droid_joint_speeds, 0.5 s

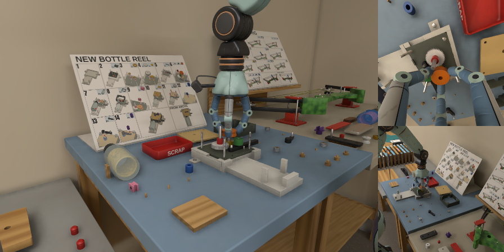R joints -12 16 119 -3 37 64, 394 83 71, 1 0 -100, 64 -77 1, 33, tips 0 -25 147, 21 12 147, -21 12 147. Torso joints 283. Base. Camera -22 525 243, 77 -58 -26, -60 -80 -1

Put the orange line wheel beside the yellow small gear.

[0.00, 0.03, 0.00, 0.00, -0.03, 0.00, 0.88, 0.000, 0.000, 0.000, 0.000, 0.000, 0.000, 0.000, 0.000, 0.000, 0.000, 0.000, 0.000, 0.000]
